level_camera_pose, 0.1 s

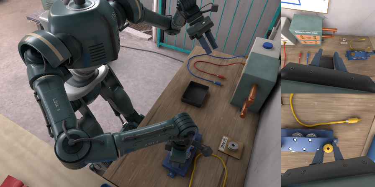R 115 702 346, 0 100 0, -26 0 -96, 28. L 281 488 726, 52 71 -47, -68 0 -73, 38. Base. Camera 768, -1 72 70, 100 2 0
R529675336500600500474500404028 L570622431552571453432500427038 B500500500

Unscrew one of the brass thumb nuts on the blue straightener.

R529675337500600500474500404043 L570622432
